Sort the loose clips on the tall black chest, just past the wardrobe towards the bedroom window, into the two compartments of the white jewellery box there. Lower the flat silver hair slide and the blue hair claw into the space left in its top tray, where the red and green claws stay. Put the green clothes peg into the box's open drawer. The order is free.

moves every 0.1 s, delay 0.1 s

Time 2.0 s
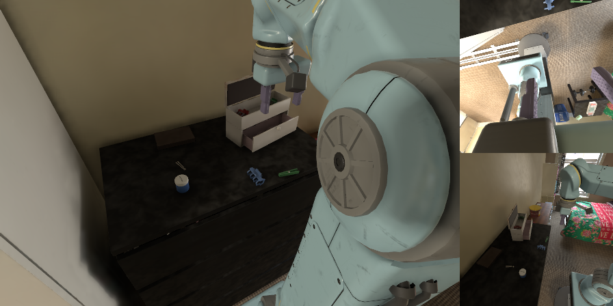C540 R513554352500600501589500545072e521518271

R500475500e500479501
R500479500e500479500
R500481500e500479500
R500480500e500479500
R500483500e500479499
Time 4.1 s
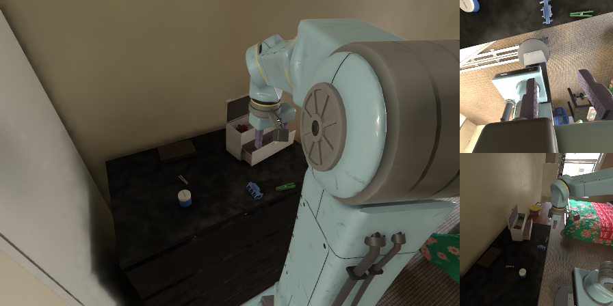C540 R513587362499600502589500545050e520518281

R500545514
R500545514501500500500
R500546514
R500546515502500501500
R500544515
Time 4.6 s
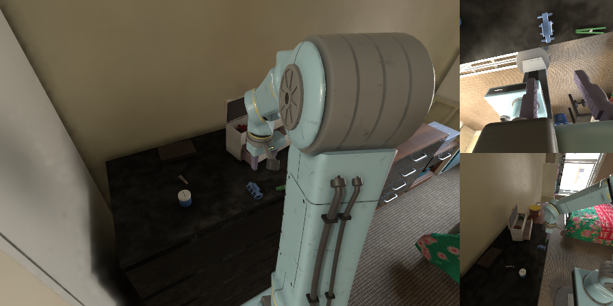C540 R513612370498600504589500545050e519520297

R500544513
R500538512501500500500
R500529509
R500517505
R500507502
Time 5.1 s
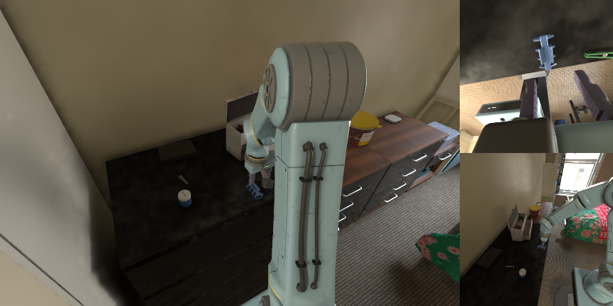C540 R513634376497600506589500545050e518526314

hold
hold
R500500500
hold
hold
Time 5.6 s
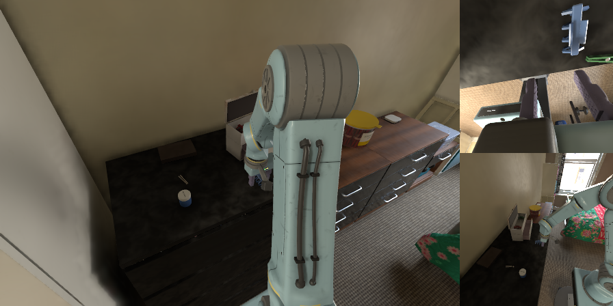C540 R513635377497600506589500545050e518527316

hold
R504500507
R508500514500501500500
R512501521500502501500
R514502524500502501500
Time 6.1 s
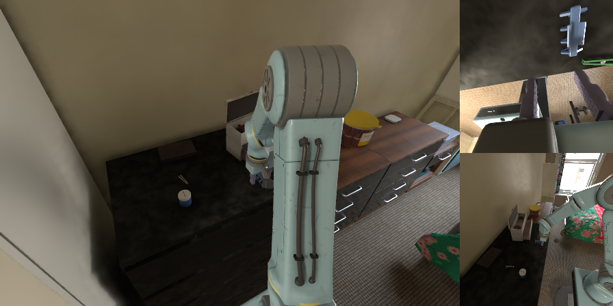C540 R516635381497600506590500544050e519529319

R513502523500502500500
R509502518500502499500
R505501509
R502500503
hold
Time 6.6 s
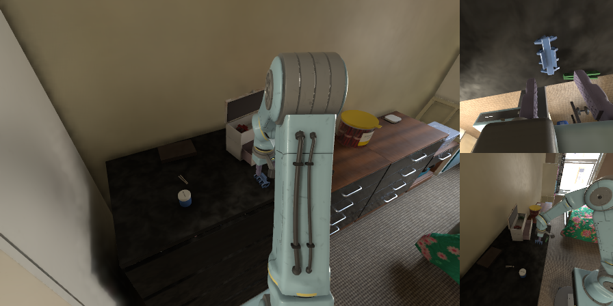C540 R521636390497600506591500542050e521532325

hold
R499508502
R499517504
R499523504
R500523501
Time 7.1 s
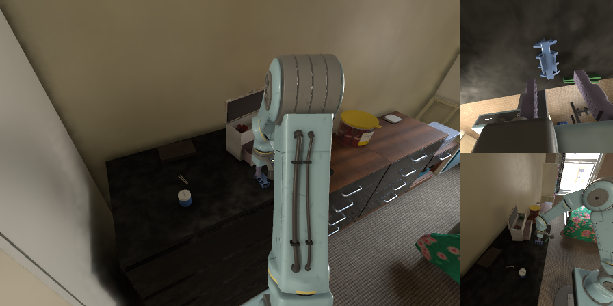C540 R521641391497600506591500542050e520534329

R500519500
R500515500
R500508500
hold
hold
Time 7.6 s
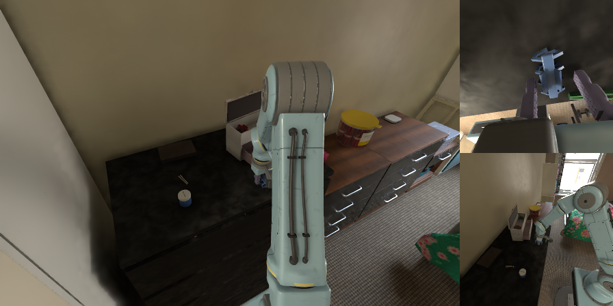C540 R521649391497600506591500542050e521537333

R500500500501500501460
R500500500500500500460
R500500500500500500460
R499500500500500500460
hold
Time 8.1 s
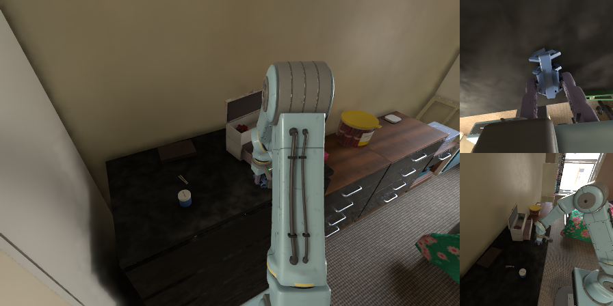C540 R521649391497600506591500542033e521537333

hold
R500498500
R500489501
R501477503501499499500
R502465508501498497500
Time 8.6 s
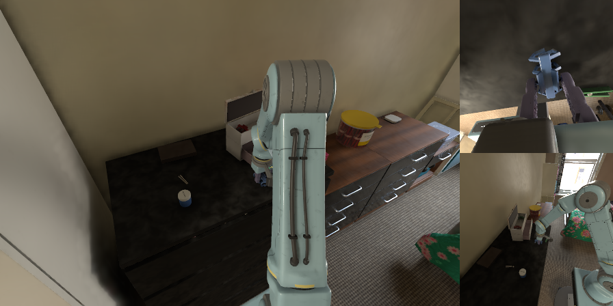C540 R521646392497600506591500542033e521536332

R502458515501497496500
R503456523502496496500
R503458528502496497500
R502462533502496498500
R501465538502495499500
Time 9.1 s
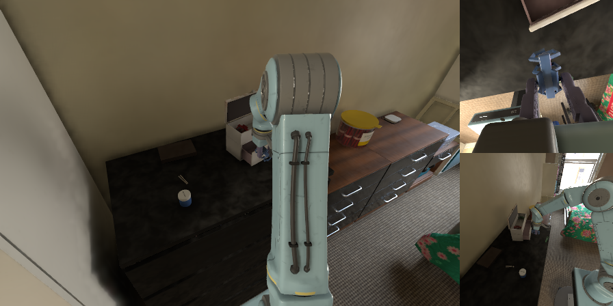C540 R522621405503599510587492548033e519533327

R501471542502495500500
R501476545502495501500
R499483548502495502500
R498488550503496503500
R498495548503496503500
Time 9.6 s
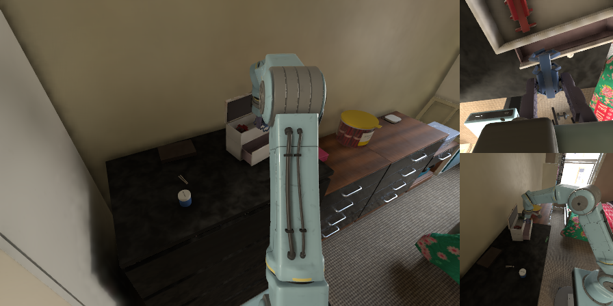C540 R522609429500599514583492556033e521544342

R497500545502496504500
R496505539501496505500
R497506531501497505500
R499504518
hold
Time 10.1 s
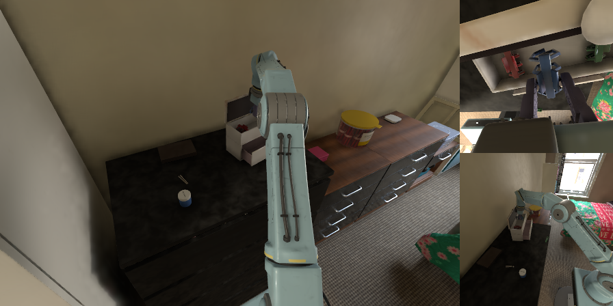C540 R521611447492599515579497561033e523560356

hold
hold
R498510501
R496520502
R496528503
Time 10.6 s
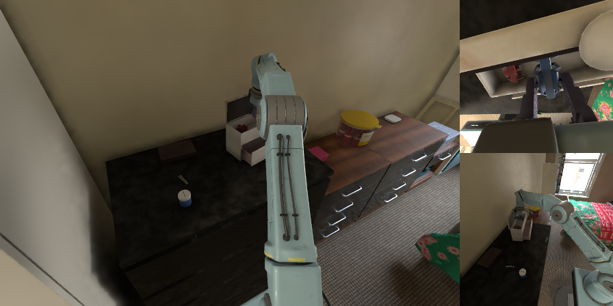C540 R520615448492599515579497561033e523563358

R497528502
R499524501
R499517501
R500509501
R500502500500499500510
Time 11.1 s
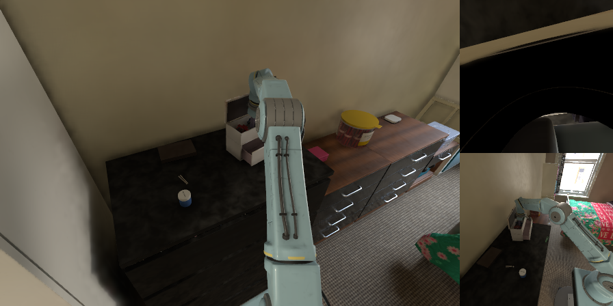C540 R519625449492598516580497561033e522565360

R500502500500499500506
hold
R500499500
hold
hold
R501487499
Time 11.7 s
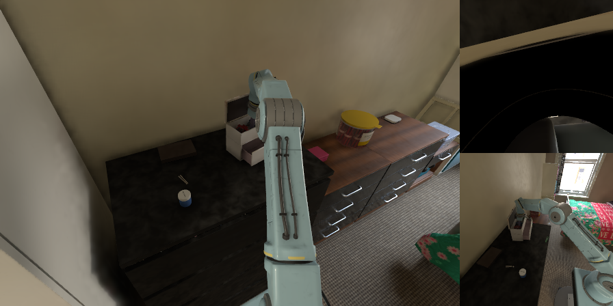C540 R519626449492598515579497561039e522565360

R502475498
R502466497
R500465496
R491471488499500499500
R481479478498499499488
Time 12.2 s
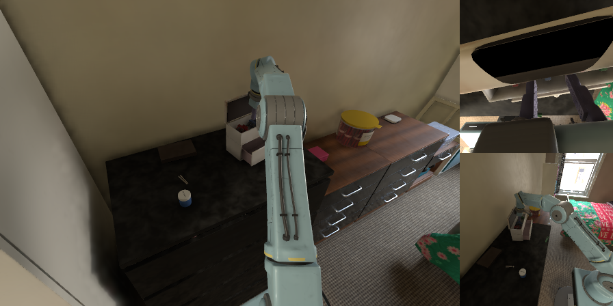C540 R519611447492598516579496561039e521560356

R470489470498499498500
R464497466498499498500
R459504465497499498500
R459510467497499499500
R459515470497498499500
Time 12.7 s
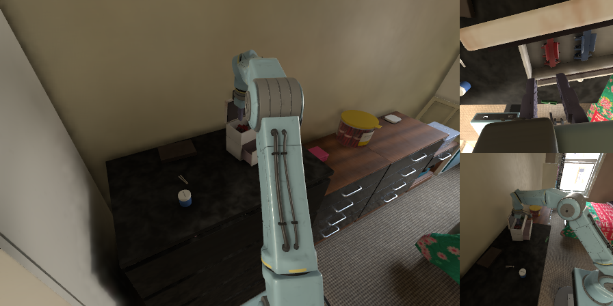C540 R501608430495599511578497563027e512546343

R459518470497498498500
R460520471
R460522472498499499500
R461523473497499499500
R460525474497499499500
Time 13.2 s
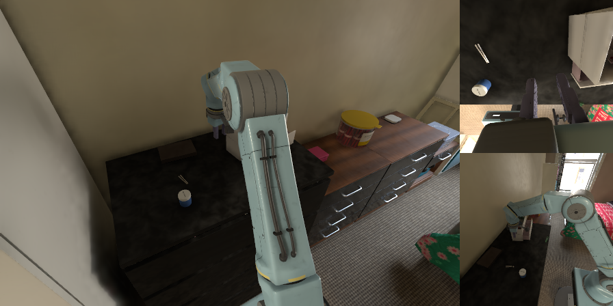C540 R481618416497600507577498564027e504542337

R461526475498499499500
R462527475498499499500
R463529477497499499500
R464528479497499499500
R471523483498499499500
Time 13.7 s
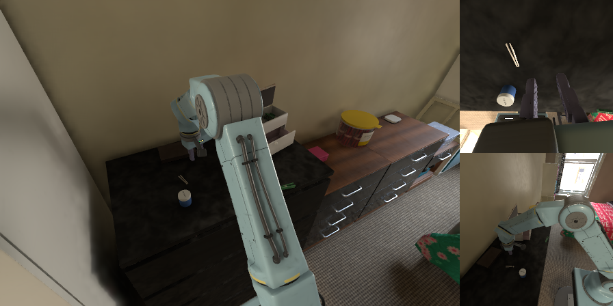C540 R460632403499600502575499566027e492544336

R479517487499499499500
R489510493
hold
hold
hold
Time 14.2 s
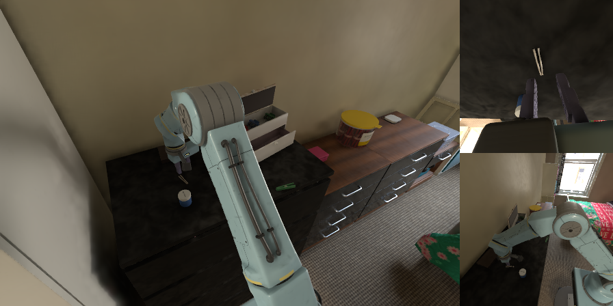C540 R450640397500600500575500567027e486547336

R499508500
R498517501
R497524501499501500500
R497526501
R498522501
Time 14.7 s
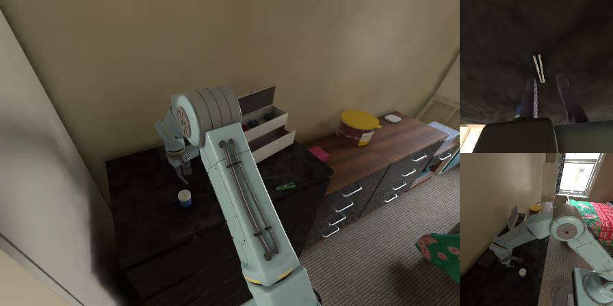C540 R449648397500600500575500566027e484552340

R499516500
R500507500
R500506499500500500500
hold
hold
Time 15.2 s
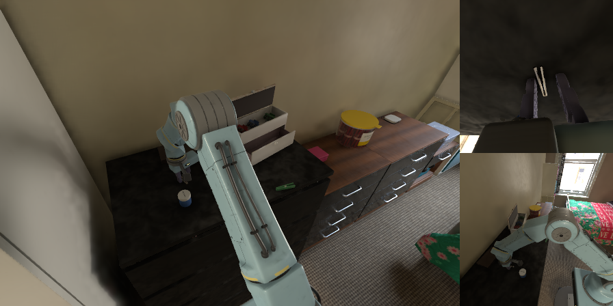C540 R448653398500600501575500566027e483553341

R500506499499500500473
hold
hold
hold
hold
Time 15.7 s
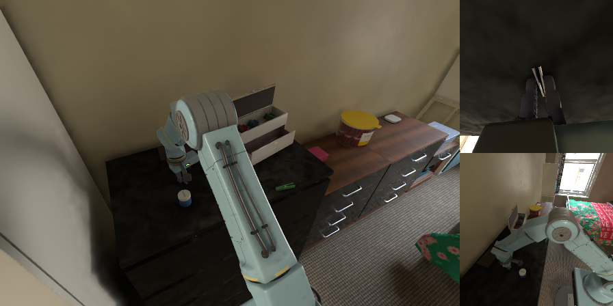C540 R449653398500600501575500566010e483553341

hold
R500504499
R501495500
R505483502500500499500
R513469507502501499500
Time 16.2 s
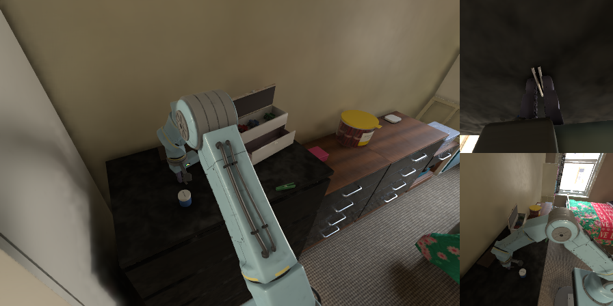C540 R449651397500600500575500566009e484551340

R522463511503501500500
R528463515503501500500
R530465517503501500500
R532467520503501500500
R534469521503501500500
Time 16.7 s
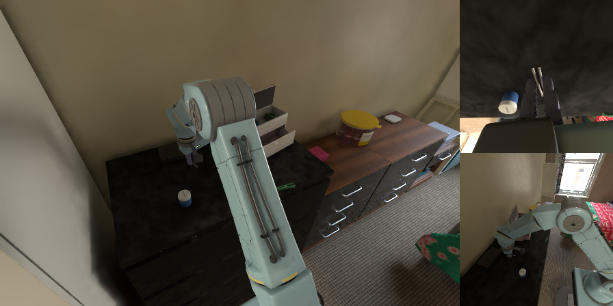C540 R463632405500600506576496564009e494543335

R535472523504501500500
R536474524504501500500
R536478525504502500500
R537480527504502501500
R538482528504501501500
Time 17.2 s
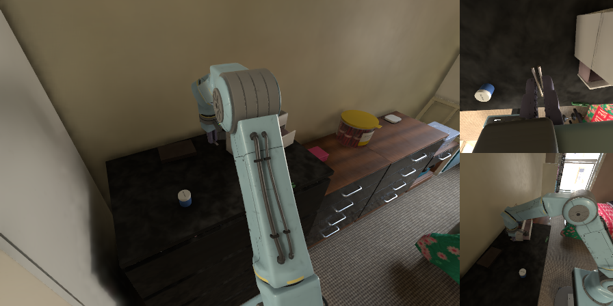C540 R480618416500599512578492562009e502541336

R538485529504501501500
R538488530504501501500
R539490531504500502500
R539493531505500502500
R539495532505501502500
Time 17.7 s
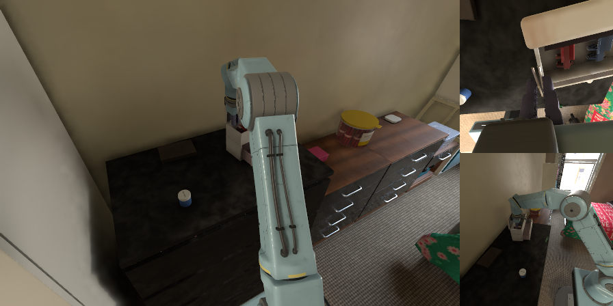C540 R504610434498598520579489561009e514546344

R538498532505501502500
R538501533504501502500
R537504533505501502500
R535507532505501502500
R527507526504501502500
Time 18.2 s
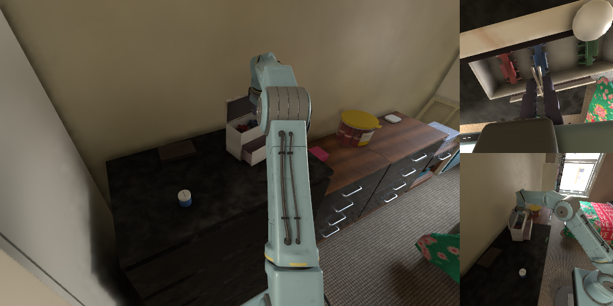C540 R525610451495596528580487558009e525560356

R519506520504500502500
R510503510503500502500
R504501503
hold
hold
